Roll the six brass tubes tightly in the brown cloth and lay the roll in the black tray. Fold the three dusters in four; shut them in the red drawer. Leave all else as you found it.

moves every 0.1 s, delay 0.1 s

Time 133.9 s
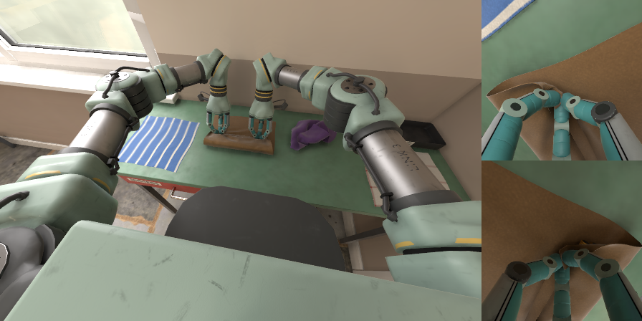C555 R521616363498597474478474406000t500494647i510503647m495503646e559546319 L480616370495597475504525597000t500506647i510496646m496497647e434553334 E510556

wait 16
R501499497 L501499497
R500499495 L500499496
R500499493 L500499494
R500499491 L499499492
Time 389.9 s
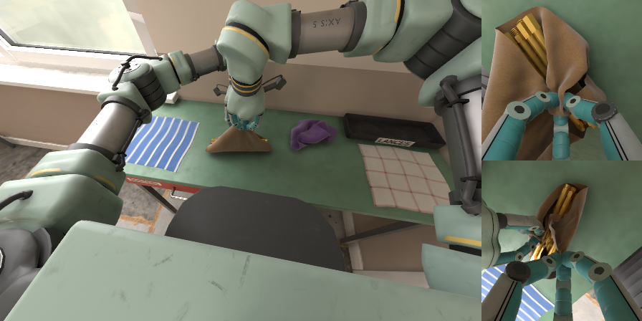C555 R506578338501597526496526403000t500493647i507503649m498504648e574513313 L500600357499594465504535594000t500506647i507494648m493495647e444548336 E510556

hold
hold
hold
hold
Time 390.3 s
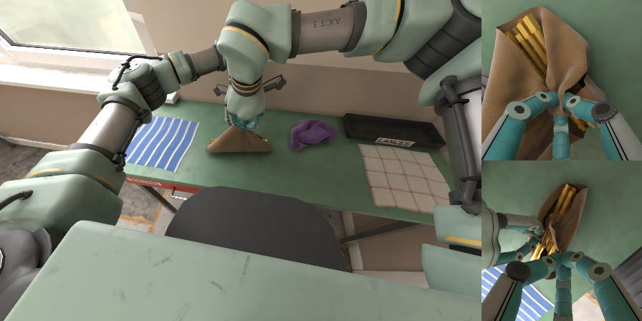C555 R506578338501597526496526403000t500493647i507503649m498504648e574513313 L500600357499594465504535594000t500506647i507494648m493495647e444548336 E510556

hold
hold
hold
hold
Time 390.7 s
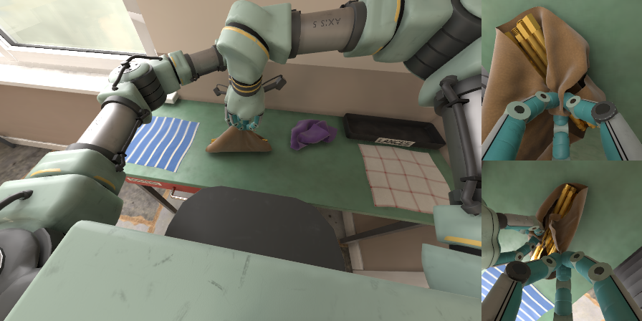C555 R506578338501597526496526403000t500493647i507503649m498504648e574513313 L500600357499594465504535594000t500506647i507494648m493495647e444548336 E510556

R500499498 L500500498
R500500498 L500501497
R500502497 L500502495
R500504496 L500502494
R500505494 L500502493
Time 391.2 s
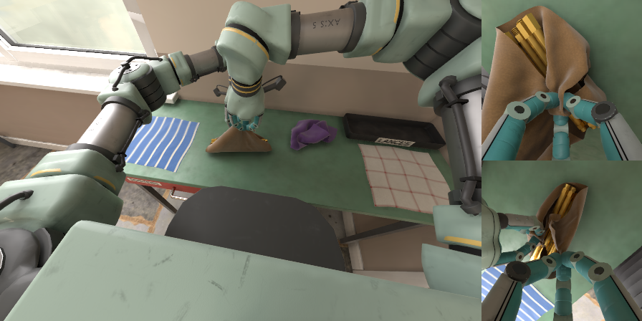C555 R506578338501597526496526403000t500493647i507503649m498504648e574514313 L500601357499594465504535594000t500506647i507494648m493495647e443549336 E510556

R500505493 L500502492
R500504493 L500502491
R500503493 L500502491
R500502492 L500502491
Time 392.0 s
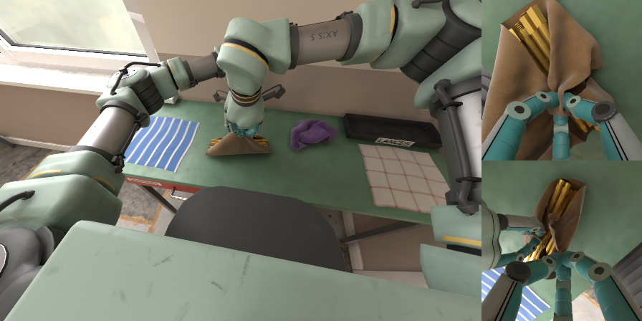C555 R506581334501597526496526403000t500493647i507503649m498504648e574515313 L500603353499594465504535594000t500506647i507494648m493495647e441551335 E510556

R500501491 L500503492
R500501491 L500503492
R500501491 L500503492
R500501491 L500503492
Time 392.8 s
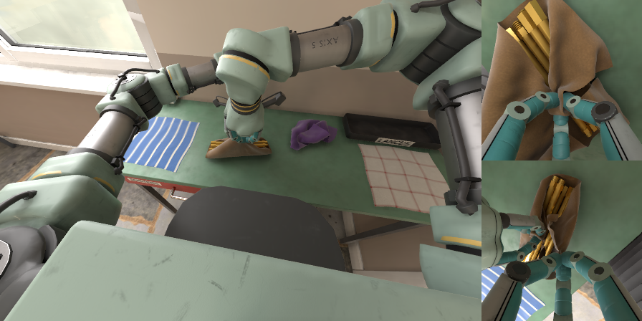C555 R506582329501597526496526403000t500493647i507503649m498504648e574516314 L500606348499594465504535594000t500506647i507494648m493495647e439555335 E510556

R500499497
hold
hold
hold
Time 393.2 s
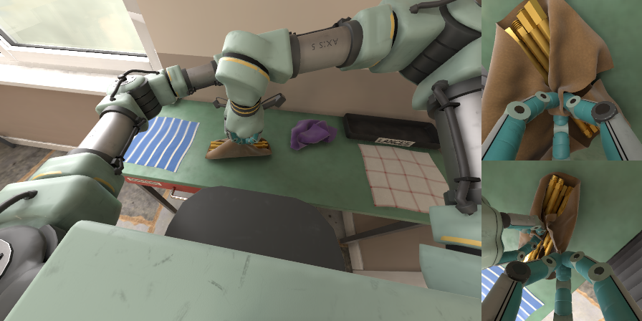C555 R505582329501597526496526403000t500493647i507503649m498504648e574516314 L499606348499594465504535594000t500506647i507494648m493495647e438555335 E510556

hold
hold
hold
hold
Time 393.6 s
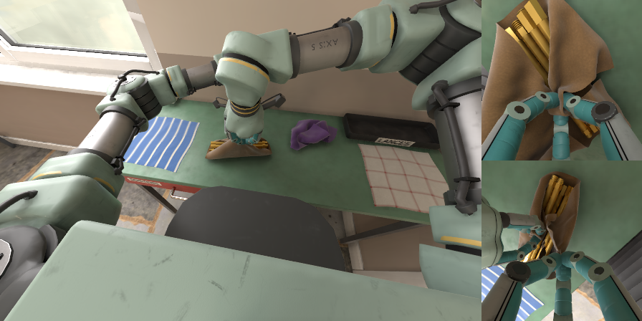C555 R505583328501597526496526403000t500493647i507503649m498504648e574516314 L499606348499594465504535594000t500506647i507494648m493495647e438555335 E510556

hold
hold
hold
hold
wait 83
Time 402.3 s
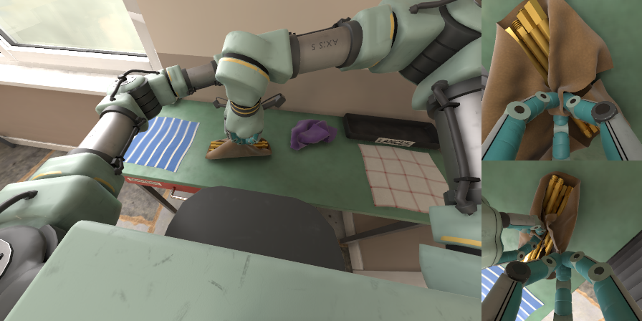C555 R505583328501597526496526403000t500493647i507503649m498504648e574516314 L499606348499594465504535594000t500506647i507494648m493495647e438555335 E510556

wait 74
R500497500
R500496501501500500500 L501499499498500501500
R500494502 L501499499497500501500
R501493503502500500500 L501499499495500501500
R501492504503500500500 L500499499494500500500
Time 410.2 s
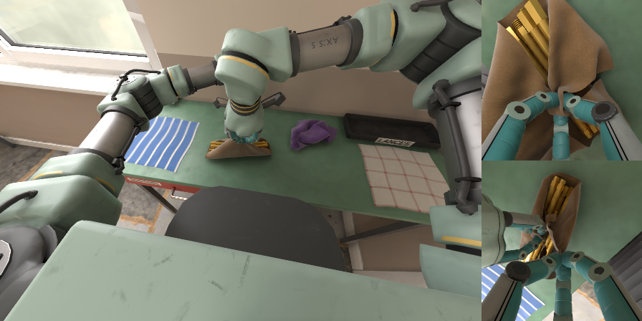C555 R505582329501596526496526404000t500493647i507503649m498504648e574515313 L500606348498593463504537593000t500506647i507494648m493495647e439555335 E510556

R501492505 L500499499494500500500
R501492505503500500500 L500500499494500500500
R501492505 L500500499494500500500
R501493504502500500500 L500500498494500501500
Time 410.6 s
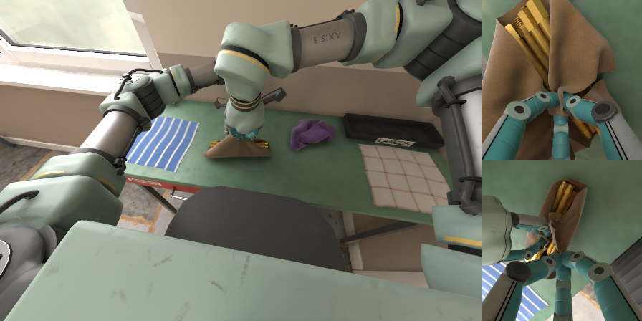C555 R505580331501596529496529404000t500493647i507503649m498504648e574514313 L500606348498590457504543590000t500506647i507494648m493495647e441555335 E510556

R501494503502500500500 L500500497493500501500
L500500496493500501500
R500497500 L500501495494500500500
L500501494494500500500
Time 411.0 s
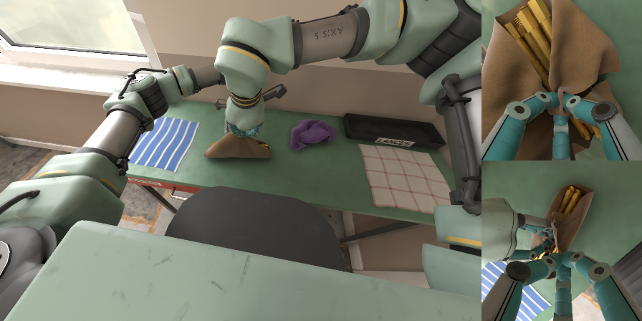C555 R506578332501595530496530405000t500493647i507503649m498504648e574513313 L499607347498587451503549587000t500506647i507494648m493495647e443554335 E510556

L500502493494500500500
L500502493494500501500
L500501493495500501500
L500501493496500500500
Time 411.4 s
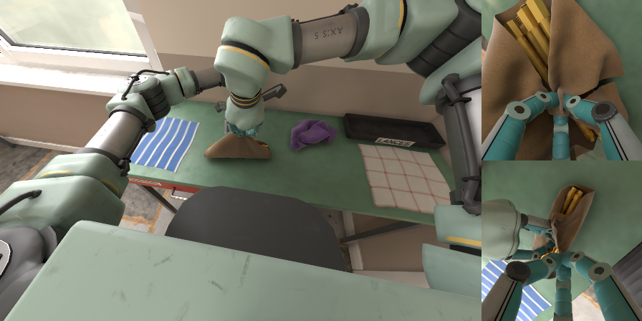C555 R505578332501595531496531405000t500493647i507503649m498504648e574513313 L499608345498584445503555584000t500506647i507494648m493495647e444555335 E510556

L500500493496500500500
L500501493496500500500
L500501493496500500500
L500501492497500500500
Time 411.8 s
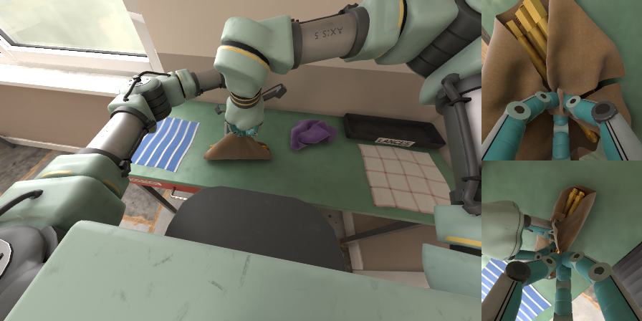C555 R505578332501595531496531405000t500493647i507503649m498504648e574513313 L499608344498581442503558581000t500506647i507494648m493495647e444556335 E510556

L500501492497500500500
L500500493
L500500494498500501500
hold
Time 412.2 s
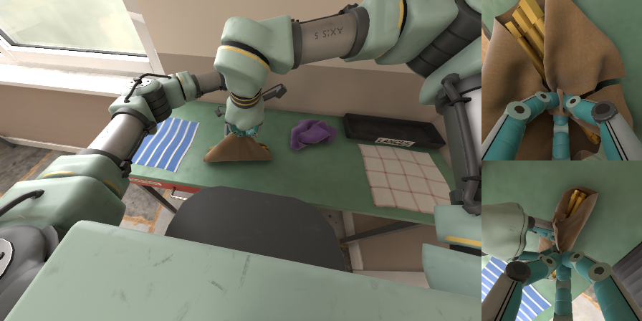C555 R505578332501595531496531405000t500493647i507503649m498504648e574513313 L499609342498579439503561579000t500506647i507494648m493495647e444557335 E510556

hold
L500499498499500500500
hold
hold
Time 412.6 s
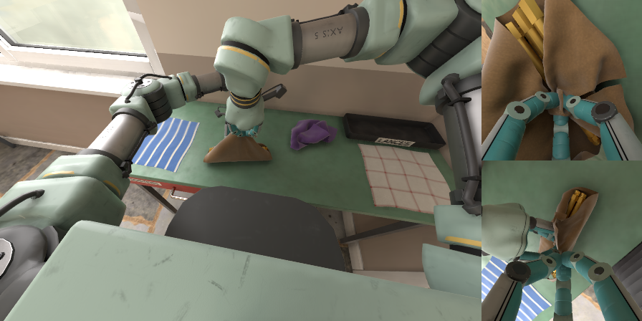C555 R505578332501595531496531405000t500493647i507503649m498504648e574513313 L499609341497579438503562579000t500506647i507494648m492495647e445557335 E510556

hold
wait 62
R501497499 L501495500502500500500
R501496500 L501492502503500500500
R501495501 L501489504504500500500
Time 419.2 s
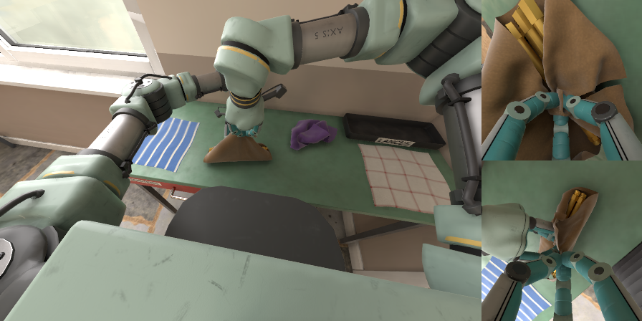C555 R505578332501595531496531405000t500493647i507503649m498504648e574513313 L499609341497579438503562579000t500506647i507494648m492495647e445557335 E510556

R501494502 L501489504504500500500
R501494502 L501489504504500500500
R501494503 L501489505504500500500
R501495507 L501491508504500499500
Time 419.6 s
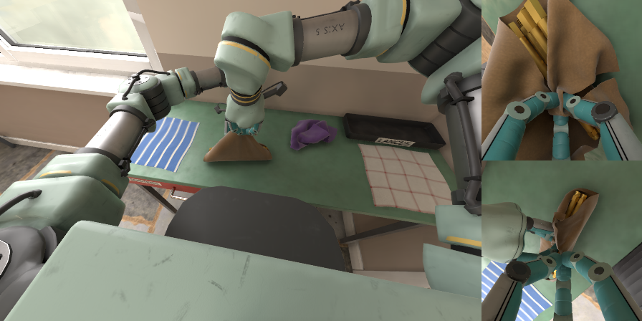C555 R506577333501595531496531405000t500493647i507503649m498504648e574512312 L500606343497581442503558581000t500506647i507494648m493495647e444555335 E510556

R501496511 L502493511504500499500
R502497515 L502494514504500500500
R502498516 L502495516504500500500
R502498517 L501495517
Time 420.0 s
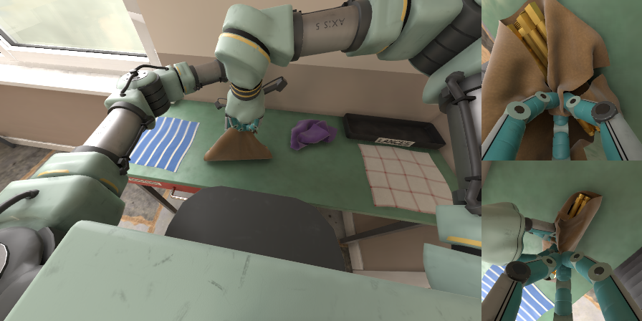C555 R506576336501595530496531405000t500493647i507503649m498504648e574512312 L500604347498584445504555584000t500506647i507494648m493495647e445552336 E510556

R502497517 L501495516503500500500
R501497517 L501496516503500500500
R501498516 L502497516504500500500
R501499515 L502498516504500500500
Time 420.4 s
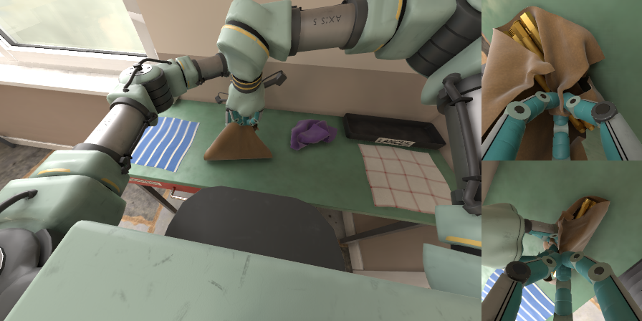C555 R506576342501595530496530405000t500493647i507503649m498504648e574512312 L500603352498585448503552585000t500506647i507494648m493495647e448549336 E510556

R502499515 L502498516504500500500
R502499515 L501498515
R502498515 L501498516503500500500
R501498515 L501499516503500500500
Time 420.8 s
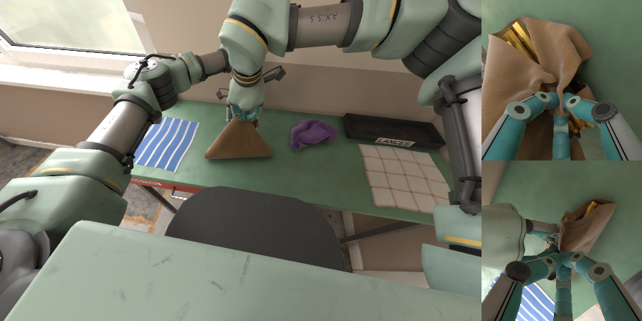C555 R506576347501595530496530405000t500493647i507503649m498504648e574513313 L501603358498587451503549587000t500506647i507494648m493495647e452547336 E510556

R501499514 L502499515504500500500
R501501510 L501501510
R501502504 L501503504
R500503500 L500505499
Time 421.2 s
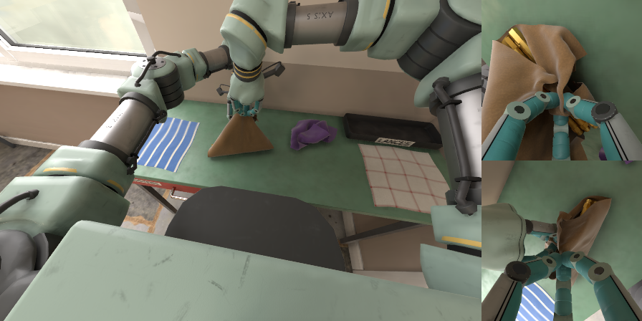C555 R507576352501595530496530405000t500493647i507503649m498504648e573514313 L501603363498589454503546589000t500506647i507494648m493495647e456546336 E510556

R500504497 L499507497
R500504496 L499507496
R501504495 L499507496
R501504492499500500500
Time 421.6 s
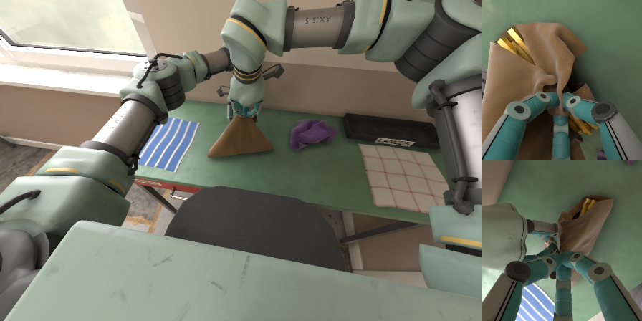C555 R507578352501595531496531405000t500493647i507503649m498504648e573515313 L501605363498589455503545589000t500506647i507494648m493495647e456547336 E510556

R501504487498500500500
R500505478496500500500
R499506471494500500500
R499508467493500501500
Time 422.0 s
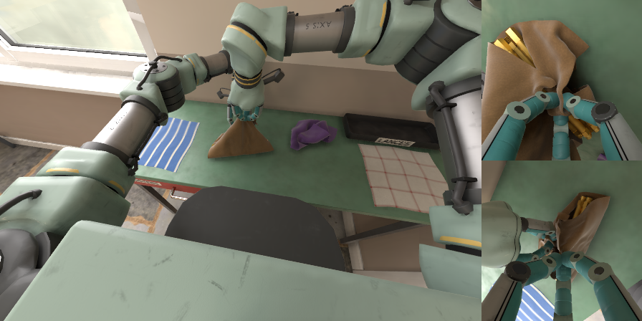C555 R507580349501596529496529404000t500493647i507503649m498504648e573516314 L501607363498589455503545589000t500506647i507494648m493495647e456548336 E510556

R499511466492500501500
R500514467492500501500
R500517468492500500500
R501519470492500500500
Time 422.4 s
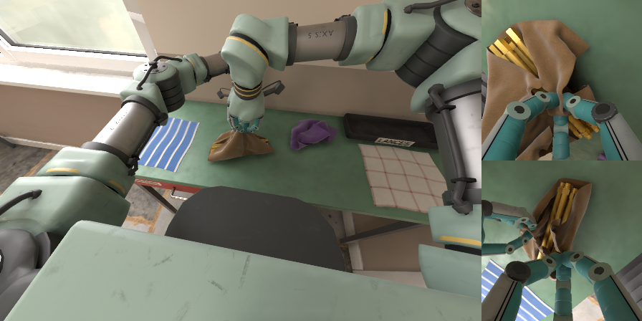C555 R507583339501598521496521402000t500493647i507503649m498504648e575518314 L501607363498589455503545589000t500506647i507494648m493495647e456548336 E510556

R500521471492500500500
R500523472492500500500
R500525474492500501500
R500527476492500501500
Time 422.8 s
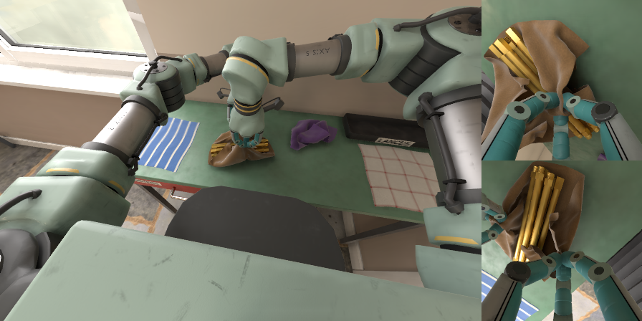C555 R507590330501599513496513401000t500493647i507503649m498504648e575522315 L501607363498589455503545589000t500506647i507494648m493495647e456548336 E510556

R501529478493500501500
R501530480493500500500
R501531481494500500500
R500531483495500500500
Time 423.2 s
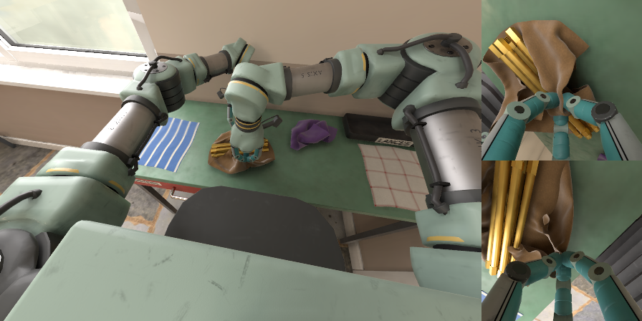C555 R507599322500600505496505400000t500493647i507503649m498504648e576530317 L501607363498589455503545589000t500506647i507494648m493495647e456548336 E510556

R500532484496500500500
R500528488
R500522491
R500513495
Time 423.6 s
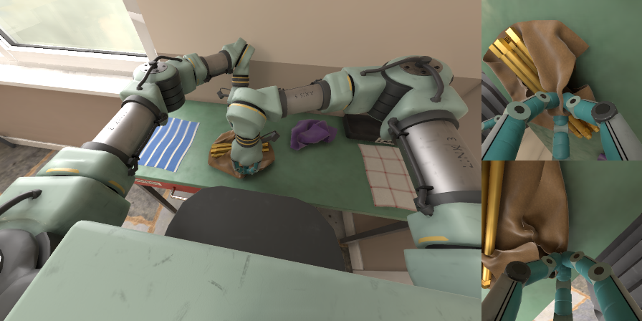C555 R507609318500600500496500400000t500493647i507503649m498504648e576538318 L501607363498589455503545589000t500506647i507494648m493495647e456548336 E510556

hold
hold
hold
hold
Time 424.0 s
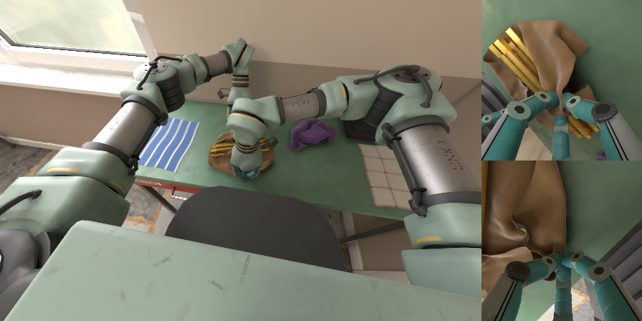C555 R507613317500600500496500400000t500493647i507503649m498504648e575540318 L501607363498589455503545589000t500506647i507494648m493495647e456548336 E510556

Rt500527480i464481465m532479466 L500498497501500500500
Rt500507492i484492485m511491486 L500498495502500500500
Rt500483498i512508497m483507498 L500497492503499499500
Rt500478499i521514498m475512499 L500497491504499499500
Rt500473501i524516500m471515501 L500497489505498500500
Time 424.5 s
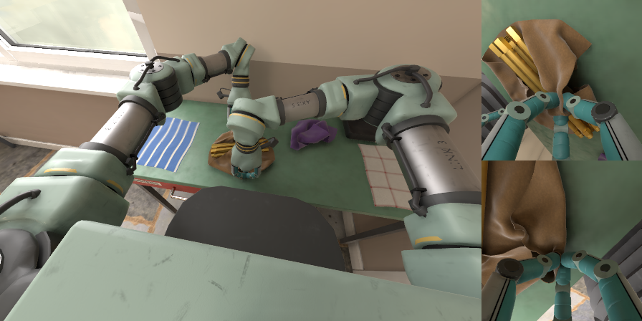C555 R507613317500600500496500400006t500486645i509504645m493505644e575540318 L501606362498590456503544590000t500506647i507494648m493495647e454548336 E510556

Rt500485501i517511501m482510501 L501497489505499500500
R501496498t500495501i507504501m493504501 L501497489505498500500
R502492497i501500500 L502496489505499500500e488509498
R504485496 L501496489505498500500e489508499
